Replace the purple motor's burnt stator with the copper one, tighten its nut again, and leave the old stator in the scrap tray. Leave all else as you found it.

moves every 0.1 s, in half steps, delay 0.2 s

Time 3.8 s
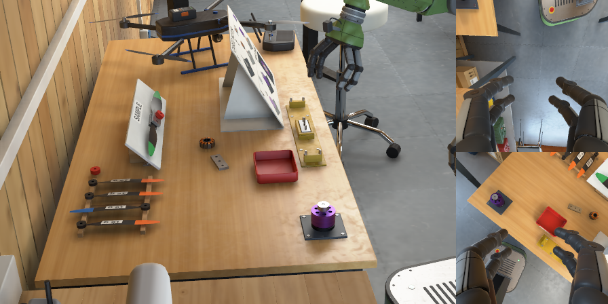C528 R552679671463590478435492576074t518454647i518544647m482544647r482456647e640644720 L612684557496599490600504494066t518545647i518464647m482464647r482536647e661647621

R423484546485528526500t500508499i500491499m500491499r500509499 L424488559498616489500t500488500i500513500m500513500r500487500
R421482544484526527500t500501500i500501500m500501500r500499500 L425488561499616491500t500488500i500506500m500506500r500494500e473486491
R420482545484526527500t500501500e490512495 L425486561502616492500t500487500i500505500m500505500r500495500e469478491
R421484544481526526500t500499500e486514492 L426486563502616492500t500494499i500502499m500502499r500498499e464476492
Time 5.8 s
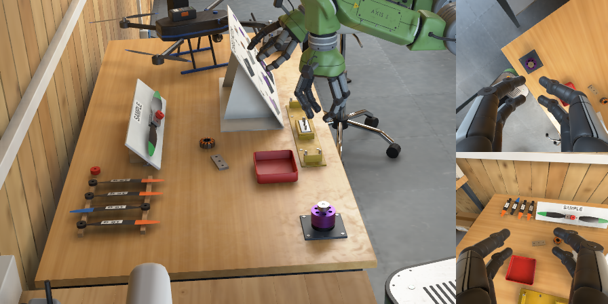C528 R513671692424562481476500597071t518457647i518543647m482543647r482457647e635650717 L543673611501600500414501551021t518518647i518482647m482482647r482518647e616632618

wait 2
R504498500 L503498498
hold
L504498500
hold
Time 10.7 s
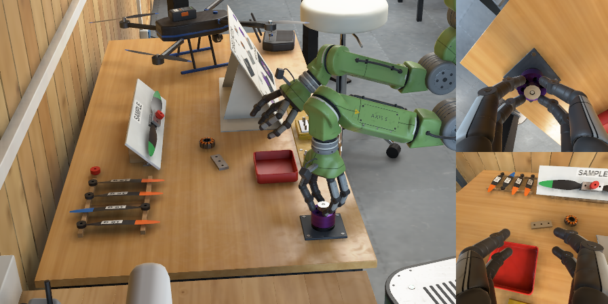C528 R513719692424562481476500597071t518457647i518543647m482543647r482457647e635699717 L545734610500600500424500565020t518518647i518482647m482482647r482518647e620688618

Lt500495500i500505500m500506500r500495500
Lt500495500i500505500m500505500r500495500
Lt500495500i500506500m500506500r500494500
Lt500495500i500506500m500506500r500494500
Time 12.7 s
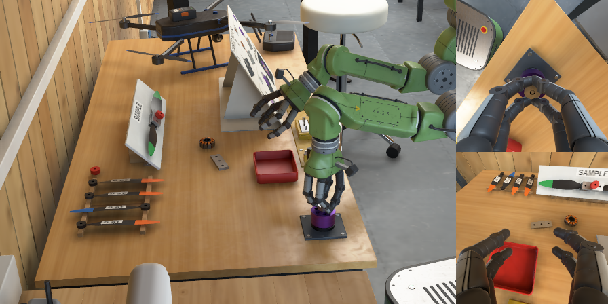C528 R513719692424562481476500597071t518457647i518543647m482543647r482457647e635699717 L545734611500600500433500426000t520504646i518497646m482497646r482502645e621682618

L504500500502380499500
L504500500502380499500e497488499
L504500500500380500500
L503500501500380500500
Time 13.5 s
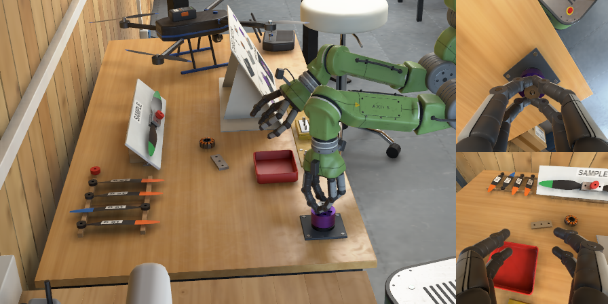C528 R513719692424562481476500597071t518457647i518543647m482543647r482457647e635699717 L545734610500600500586500449000t520504646i518497646m482496647r482501645e621675618

L503500501502380499500e497488499
L501500502503380501500
L501500502501378502500
L501498502500380500500
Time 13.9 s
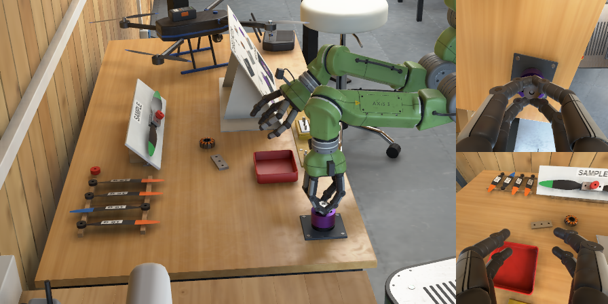C528 R513719692424562481476500597071t518457647i518543647m482543647r482457647e635699717 L545734610500600500594500533000t520504646i518496646m482495647r482501645e622672618

L501500502500380500500
L501500502500380500500
L503498501501382502500
L503498501501392502500e500494500
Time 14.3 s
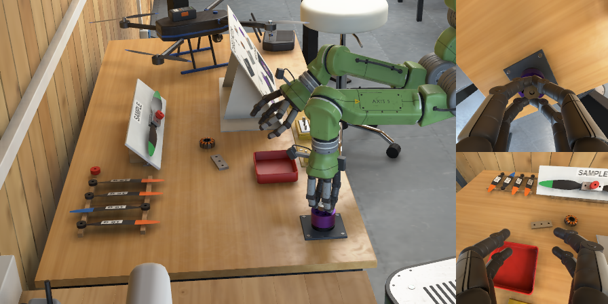C528 R513719692424562481476500597071t518457647i518543647m482543647r482457647e635699717 L545734610500600500534500594000t520504646i518497646m482494647r482501645e622668618

Re497502499 L502500499500410500500e497508499
L502500499500446500500
L503498501500480500500
L503500501500496500500
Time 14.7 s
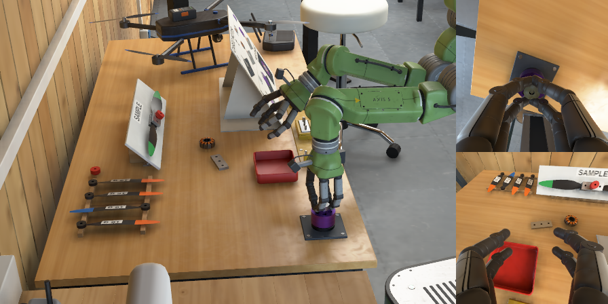C528 R513719692424562481476500597071t518457647i518543647m482543647r482457647e635699717 L545734610500600500459500591000t520504646i518497646m482494647r482501645e622667618

Lt498484492i500522488m500525485r500481489
Lt498499497i500503497m500505496r500500499
Lt499506499i500496500m500496500r500504500
Li500496500m500495500
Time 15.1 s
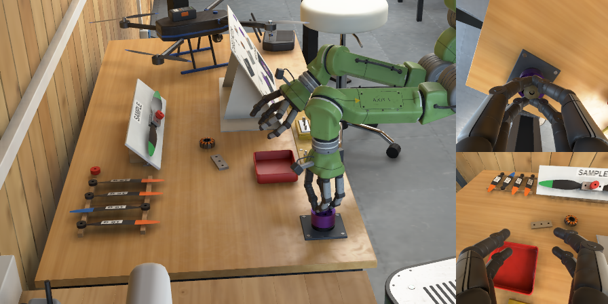C528 R513719692424562481476500597071t518457647i518543647m482543647r482457647e635699717 L545734610500600500450500587000t520504646i518497645m482494647r482501645e622667618

Lt498507499i500495500m500495500r500505500
Lt498506498i500495499m500495499
Lt499510500i500495499m500495499r500505499
Lt501513502i500495499r500505499
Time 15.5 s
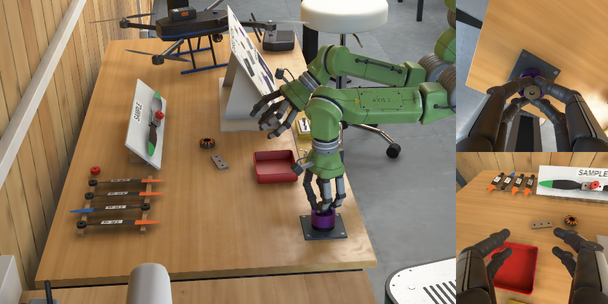C528 R513719692424562481476500597071t518457647i518543647m482543647r482457647e635699717 L545734610500600500450500587000t519510645i518494645m482490647r482504644e622667618

Lt501515503i500494500m500494500
Lt501512502i500493501m500494500r500507501
L500498500i500490503m500493501r500509503
Li500490503m500493501r500509503
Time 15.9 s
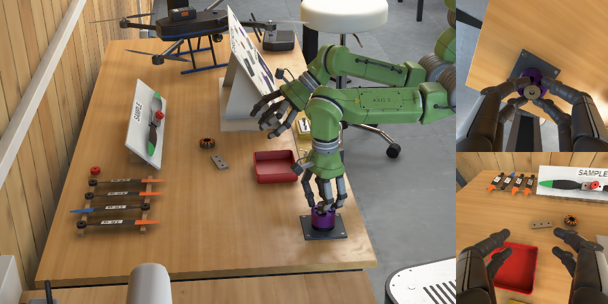C528 R513719692424562481476500597071t518457647i518543647m482543647r482457647e635699717 L545734610500600500450500587020t518524646i518489643m482485646r482509643e622667618

Li500491502m500493501r500509502
Li500492501m500493500r500507501
L503498501500506500500t500498500i500493500m500494500r500510501
L502498499500536500500
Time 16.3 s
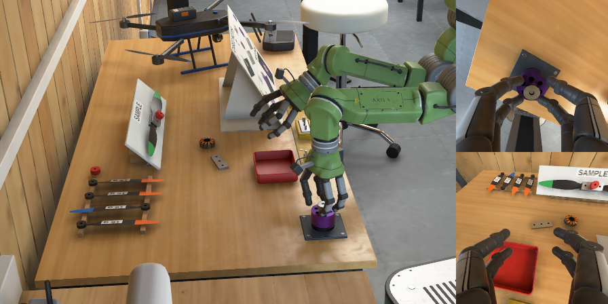C528 R513719692424562481476500597071t518457647i518543647m482543647r482457647e635699717 L545734610500600500450500587038t519531647i518478647m482477647r482519646e622667618

L500498500500572500500i500498500r500505500
L498498501500600500500
L499498503500614500500
L499498503500620500500
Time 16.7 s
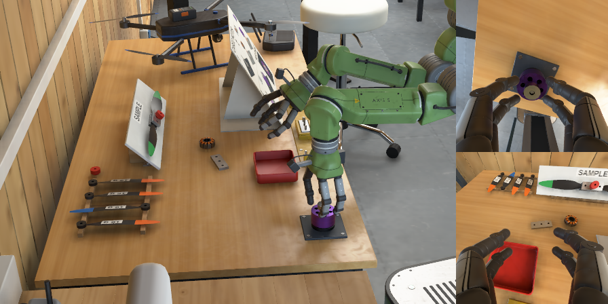C528 R513719692424562481476500597071t518457647i518543647m482543647r482457647e635699717 L545734610500600500475500597042t519530647i518471647m482472647r482528647e621668618

Re497498499 L500498504500620500500e498524501
L503500505500620500500
L503500505500620500500
L505498504500620500500
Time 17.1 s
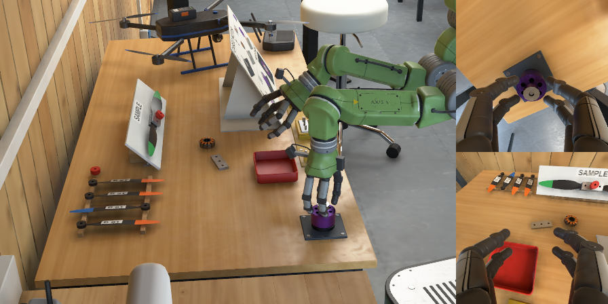C528 R513719692424562481476500597071t518457647i518543647m482543647r482457647e635699717 L544733611500600500556500583042t519529647i518471647m482471647r482529647e621671618

L507498503500620500500
L508500502500620500500
L508498502500620500500
L512498500500620500500
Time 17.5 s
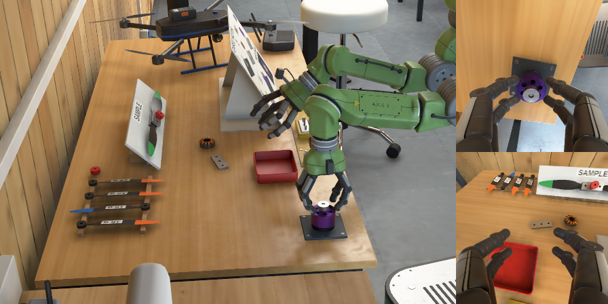C528 R513719692424562481476500597071t518457647i518543647m482543647r482457647e635699717 L545733612500600500600500508042t519529647i518471647m482471647r482529647e622675619

L511500498500620500500
L510500494500620500500
L509498492500620500500
L506498491500620500500
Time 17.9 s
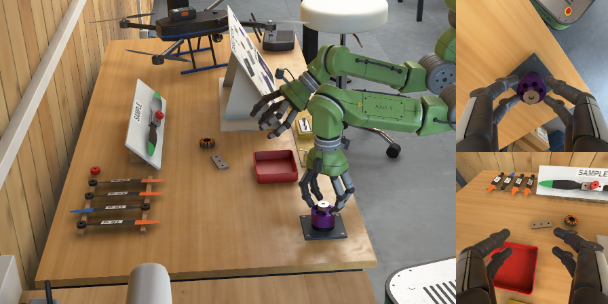C528 R513719692424562481476500597071t518457647i518543647m482543647r482457647e635699717 L546733612500600500570500429042t519529647i518471647m482471647r482529647e623679619

L504498491498622501500
L503500489498620501500
L500498488500620500500
L496498486499620498500
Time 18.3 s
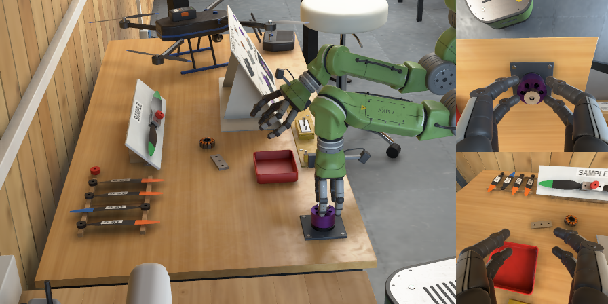C528 R513719692424562481476500597071t518457647i518543647m482543647r482457647e635699717 L548733610499600500489500401042t519529647i518471647m482471647r482529647e624682618

L493498488498620501500
L492498491498622501500
L490498495500620500500
L486498497500620500500
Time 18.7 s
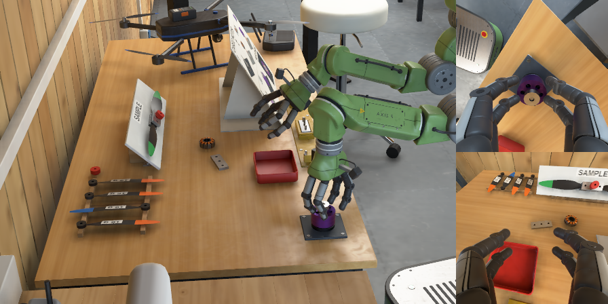C528 R513719692424562481476500597071t518457647i518543647m482543647r482457647e635699717 L547733608500600500416500446042t519529647i518471647m482471647r482529647e622685617

L486498500498618501500
L487498501498608501500
L489498505500592500500
L495498503501554502500
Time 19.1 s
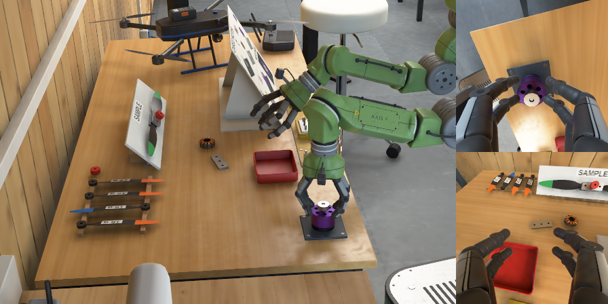C528 R513719692424562481476500597071t518457647i518543647m482543647r482457647e635699717 L543733607500600500405500530042t519529647i518471647m482471647r482529647e618686616

L499498503501520502500
hold
hold
Lm500509500r500491500
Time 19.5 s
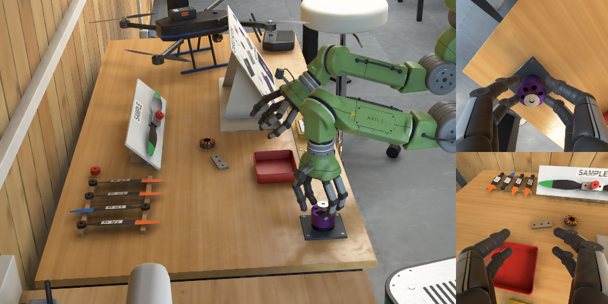C528 R513719692424562481476500597071t518457647i518543647m482543647r482457647e635699717 L542733607500600500426500568042t519529647i518471647m482471647r482529647e617688616

Lm500512498r500488498
Lm500512498r500488498
Lm500512497r500488497
Lm500512497r500489497
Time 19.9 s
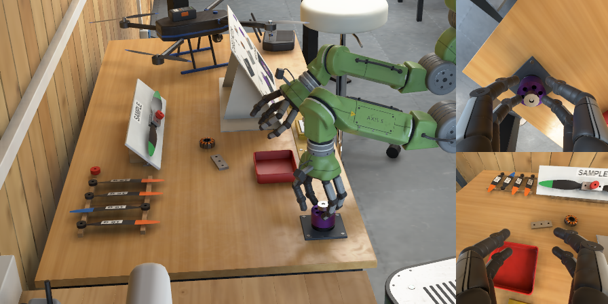C528 R513719692424562481476500597071t518457647i518543647m482543647r482457647e635699717 L542733607500600500426500567042t519529647i518471647m482478646r482522646e616688616

Lm500512496r500488496
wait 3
L507500496500464500500
L510500494500424500500
L515498493500398500500
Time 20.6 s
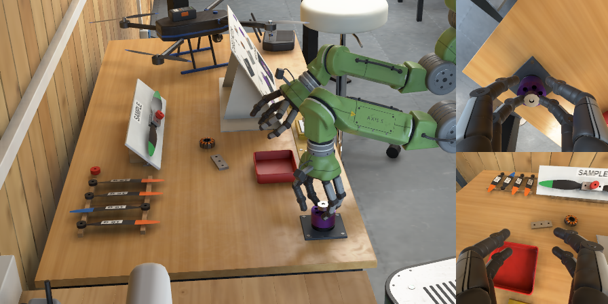C528 R513719692424562481476500597071t518457647i518543647m482543647r482457647e635699717 L542733607500600500424500565042t519529647i518471647m482481646r482518646e617688616

L518498496500386500500
L521500499500382500500
L518498503500380500500
L519498507500380500500
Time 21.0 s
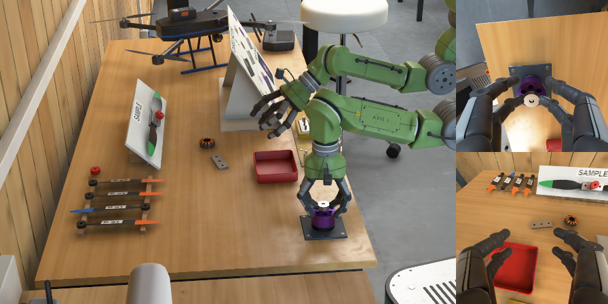C528 R513719692424562481476500597071t518457647i518543647m482543647r482457647e635699717 L545733606499600500400499495042t519529647i518471647m482481646r482518646e619687616

L516498511500378500500
L513498513502378499500
L510498515502380499500
L508498516500380500500
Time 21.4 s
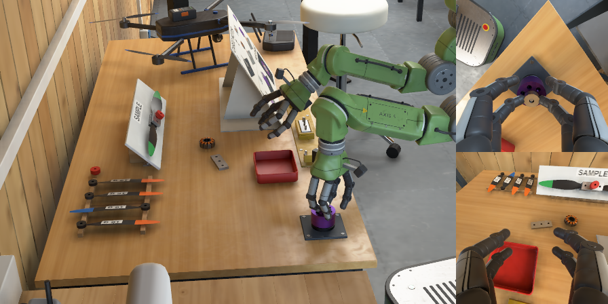C528 R513719692424562481476500597071t518457647i518543647m482543647r482457647e635699717 L548733608499600500440499420042t519529647i518471647m482481646r482518646e624685617

L503498517500380500500
L499498517500380500500
L496498517501380502500
L492498514501380502500
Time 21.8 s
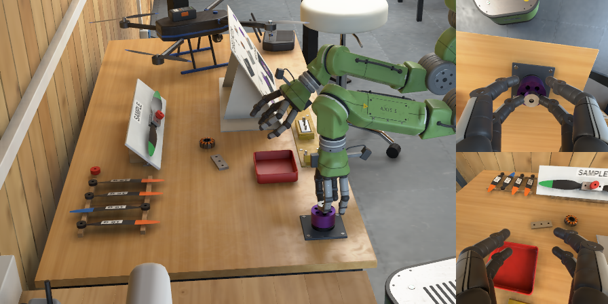C528 R513719692424562481476500597071t518457647i518543647m482543647r482457647e635699717 L549733611500600499524499403042t519529647i518471647m482481646r482518646e625681619

L489498512503378501500
L486498508503378501500
L484498505500380500500
L485498502500380500500
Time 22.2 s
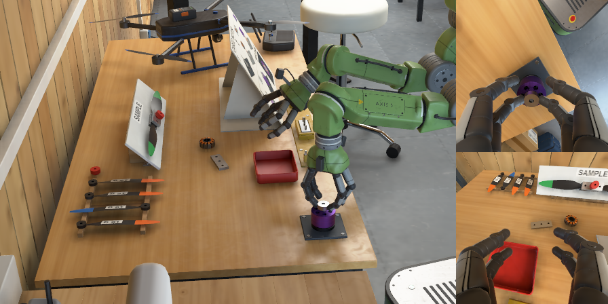C528 R513719692424562481476500597071t518457647i518543647m482543647r482457647e635699717 L547733614500600500590500457042t519529647i518471647m482481646r482518646e624676619

L485498498501380502500
L486498492501380502500
L486498490500378500500
L490498487498378501500
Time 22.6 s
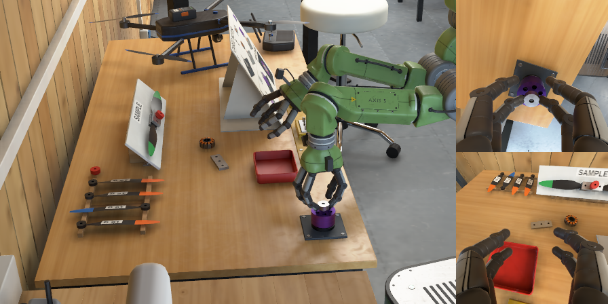C528 R513719692424562481476500597071t518457647i518543647m482543647r482457647e635699717 L543733614500600500590500543042t519529647i518471647m482481646r482518646e620671619

L493498485498380501500
L497498483501380502500
L501498483501382502500
L504498483498392501500
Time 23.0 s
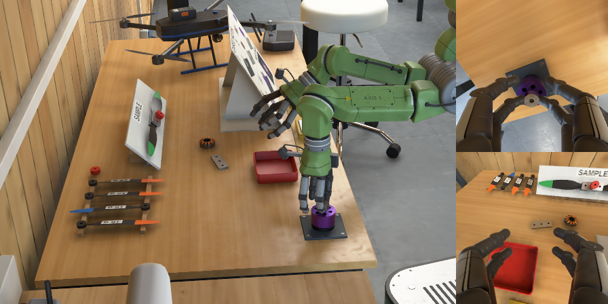C528 R513719692424562481476500597071t518457647i518543647m482543647r482457647e635699717 L541733612500600500524500597042t519529647i518471647m482481646r482518646e617666618

L506498487498408501500
L505498492500446500500
L502498496500480500500
hold
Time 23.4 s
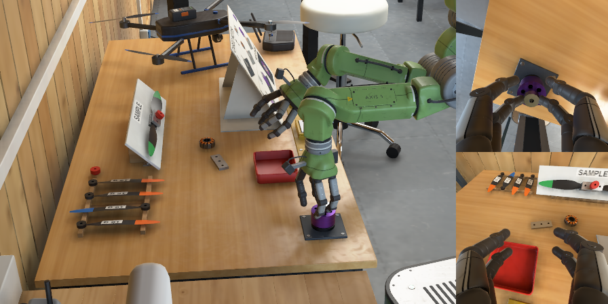C528 R513719692424562481476500597071t518457647i518543647m482543647r482457647e635699717 L541733608500600500453500588042t519529647i518471647m482481646r482518646e617662617

hold
L502498499500502500500m500509497r500491497
Re497498499 L501498502500508500500m500503499r500497499e498512501
Re497496499 L499498506500538500500t500501500i500499500m500499500r500501500e499532503
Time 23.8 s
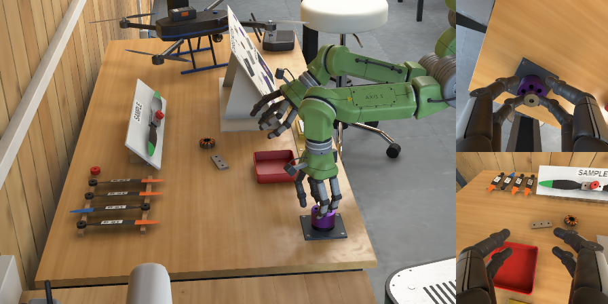C528 R513719692424562481476500597071t518457647i518543647m482543647r482457647e635699717 L541733608500600500450500587042t519529647i518471647m482481646r482518646e617661617

L499498510500572500500t500502500i500498500m500499500r500501500
L500500514500598500500t500503500i500497500m500498500r500502500
L502500518500614500500t500501500i500499500
L507500519500620500500t500498500i500501500
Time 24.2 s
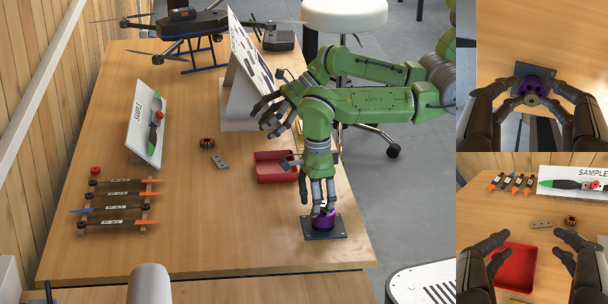C528 R513719692424562481476500597071t518457647i518543647m482543647r482457647e635698717 L540733610500600500484500599045t519531647i518470647m482479646r482521646e617666617

L511498517500620500500m500497500r500502500
L513498513500620500500m500494500r500507500
L516500511500620500500i500501500
L517500508499620498500m500496501
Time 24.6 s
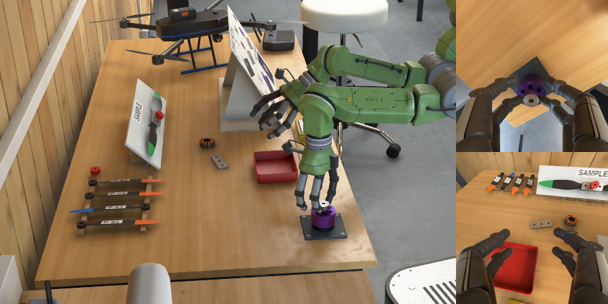C528 R513719692424562481476500597071t518457647i518543647m482543647r482457647e635698717 L541733613500600500565501576043t519530647i518470647m482477646r482522646e619669619

L519498504499620498500m500497501r500503501
L519498500500620500500
L520500497502620499500m500499500
L519500493499620498500
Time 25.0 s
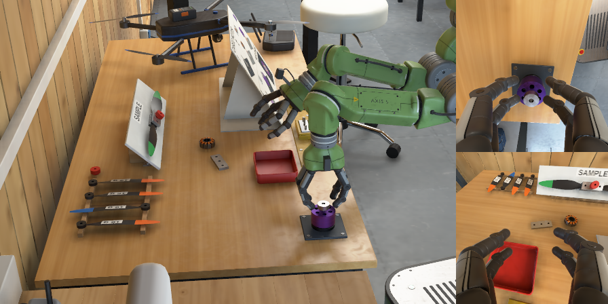C528 R513719692424562481476500597071t518457647i518543647m482543647r482457647e635698717 L545733615500600499600500498043t519529647i518471647m482472647r482529646e622673620

L517500489499620498500
L512498485500620500500
L509500485500622500500
L506500482499622498500
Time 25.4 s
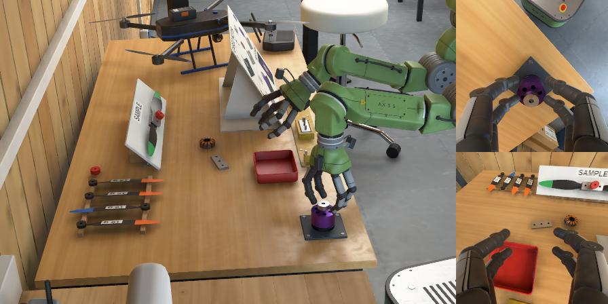C528 R513719692424562481476500597071t518457647i518543647m482543647r482457647e635698717 L548733613500600500562500421043t519529647i518471647m482471647r482529647e625677619

L503500482499620498500
L498498482500620500500
L497498483500620500500
L492498486500620500500
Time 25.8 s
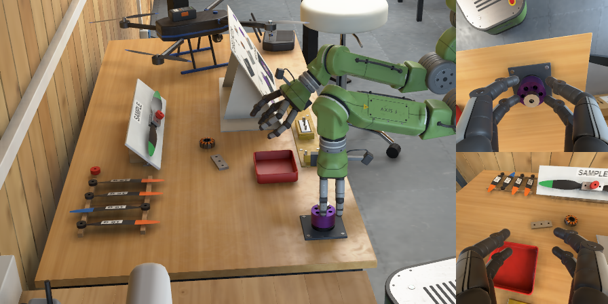C528 R513719692424562481476500597071t518457647i518543647m482543647r482457647e635698717 L549733609500600500478500402043t519529647i518471647m482471647r482529647e625681618

L488498489500620500500
L485498491498620501500
L484498493498620501500
L485498498500620500500
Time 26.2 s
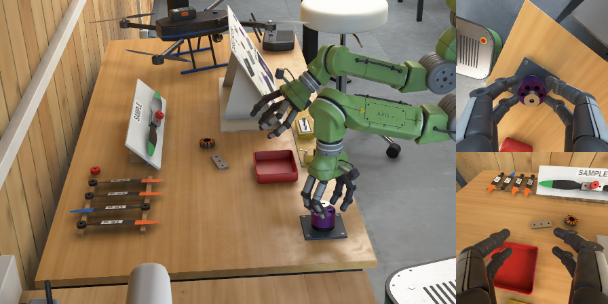C528 R513719692424562481476500597071t518457647i518543647m482543647r482457647e635698717 L547733607500600500411500455043t519529647i518471647m482471647r482529647e622683617

L485498502500620500500
L487498506500608500500
L490498506498590501500
L496498505499554503500
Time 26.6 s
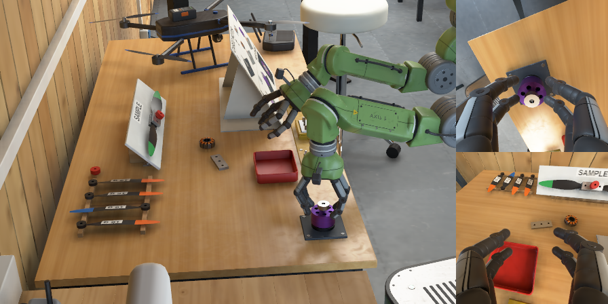C528 R513719692424562481476500597071t518457647i518543647m482543647r482457647e635698717 L543733606501600500408501540043t519529647i518471647m482471647r482529647e618685616

L499498503501520502500
hold
L502500499500500500500
L503500501
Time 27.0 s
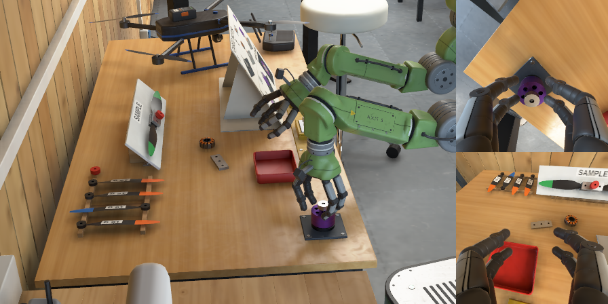C528 R513719692424562481476500597071t518457647i518543647m482543647r482457647e635698717 L542733607500600500426500567043t519529647i518471647m482471647r482529647e616688616

hold
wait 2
Lm500506502r500494502
Lm500512498r500488498
Lm500513497r500487497
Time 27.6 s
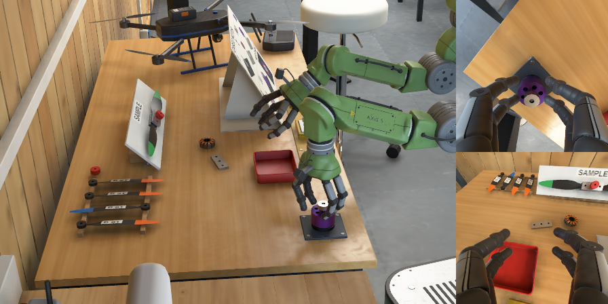C528 R513719692424562481476500597071t518457647i518543647m482543647r482457647e635698717 L542733607500600500426500567043t519529647i518471647m482471647r482529647e616688616

Lm500514496r500486496
Lm500512496r500487496
Lm500513495r500487495
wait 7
L505496497500462500500
Re497498499 L510496494500424500500e505500497
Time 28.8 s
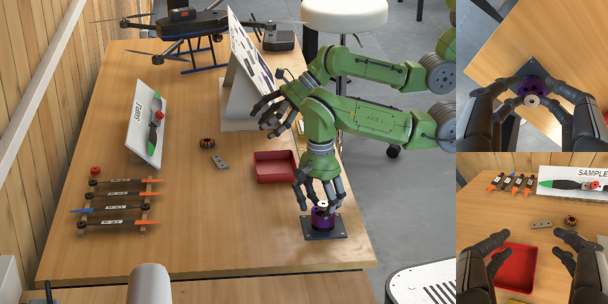C528 R513719692424562481476500597071t518457647i518543647m482543647r482457647e635698717 L542733607500600500426500567043t519529647i518471647m482481646r482520646e616688616

L517496494500400500500
L520496497500386500500
L521498499500380500500
L521498503500380500500
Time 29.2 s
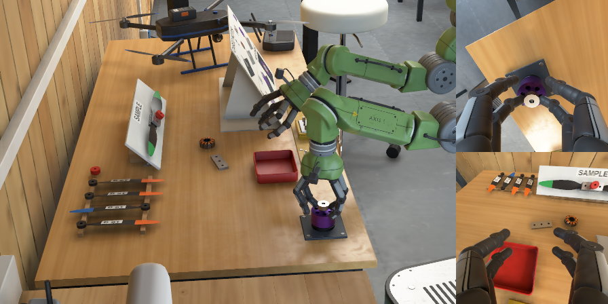C528 R513719692424562481476500597071t518457647i518543647m482543647r482457647e635698717 L543733606500600500404500528043t519529647i518471647m482481646r482520646e618688616

L519498507500380500500
L516498511500380500500
L514496515501378502500e514488503
Re497504499 L511498517501380502500e509490506
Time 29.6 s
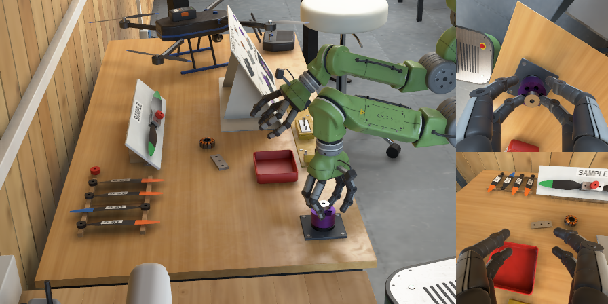C528 R513719692424562481476500597071t518457647i518543647m482543647r482457647e635698717 L547733607500600499417500444043t519529647i518471647m482481645r482520646e622686617

L506498517502380499500e503488505
L503496520502378499500
L499498517500378500500
L494498518501380502500
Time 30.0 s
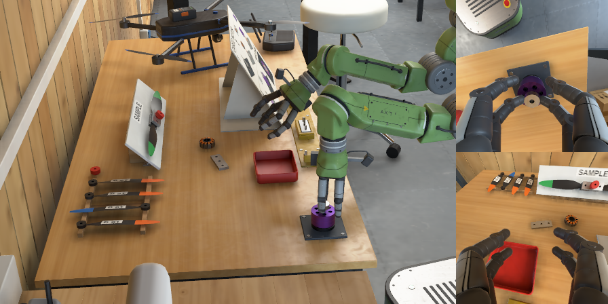C528 R513719692424562481476500597071t518457647i518543647m482543647r482457647e635698717 L549733610500600500491500400043t519529647i518471647m482481645r482520646e625684618

L491496515501380502500
L489496512500380500500
L486498508500380500500
L484498505501380502500
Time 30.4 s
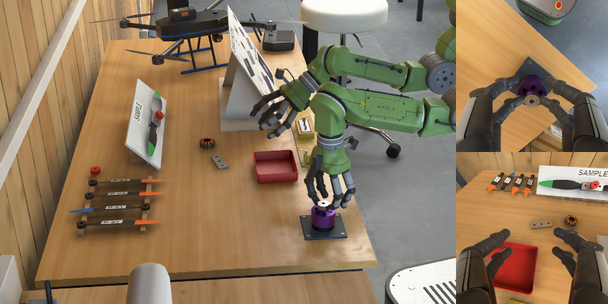C528 R513719692424562481476500597071t518457647i518543647m482543647r482457647e635698717 L548733614500600500571500430043t519529647i518471647m482481645r482520646e624679619

L485498502501380502500e484484501
L485496498500378500500
L484498493500378500500
L486498490498380501500
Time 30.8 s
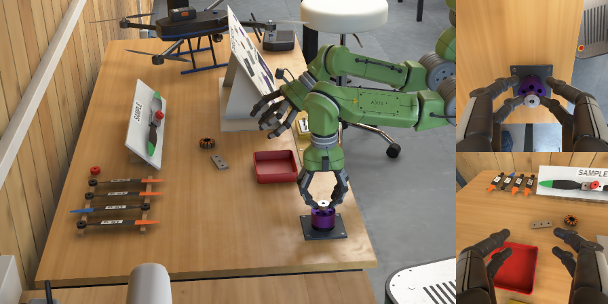C528 R513719692424562481476500597071t518457647i518543647m482543647r482457647e635698717 L544733615500600500599500511043t519529647i518471647m482481645r482520646e621674620

L490496487498380501500
L493498485499380503500
L497498483499380503500e496488493
L501498483500380500500e496490493
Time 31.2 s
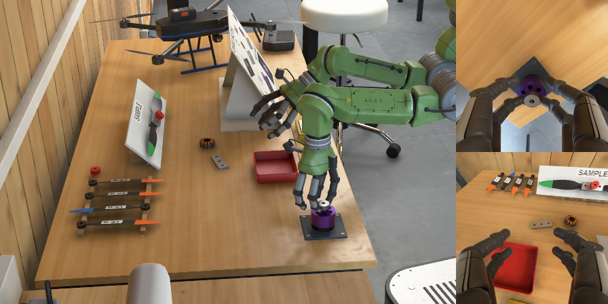C528 R513719692424562481476500597071t518457647i518543647m482543647r482457647e635698717 L541733613501600500554500584043t519529647i518471647m482481645r482520646e618669619

Re497504499 L504498483500390500500
L506498487500410500500
Re497502499 L505498492500446500500e501504497
hold
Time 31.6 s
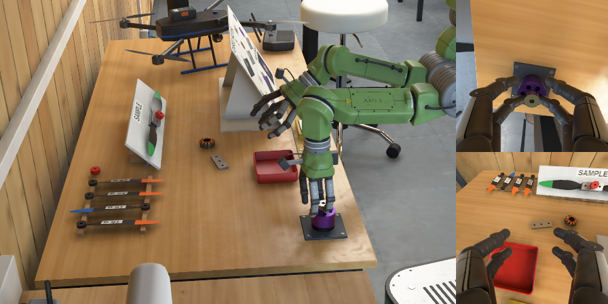C528 R513719692424562481476500597071t518457647i518543647m482543647r482457647e635698717 L540733609500600500472500596043t519529647i518471647m482481645r482520645e617667617

hold
hold
Lm500509497r500491497
L501498502500506500500m500503499r500497499
L499498506500536500500t500501500i500499500m500499500r500501500
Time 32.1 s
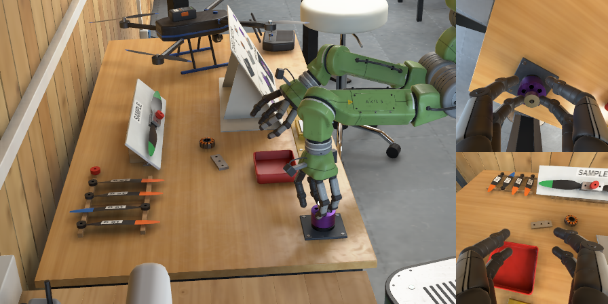C528 R513719692424562481476500597071t518457647i518543647m482543647r482457647e635698717 L541733608500600500451500587043t519529647i518471647m482481645r482520645e617667617

L497498511500572500500t500502500i500498500m500499500r500501500
L500498514500598500500m500499500r500502500
L502498518500612500500t500499500i500501500r500501500
L507498519501620502500
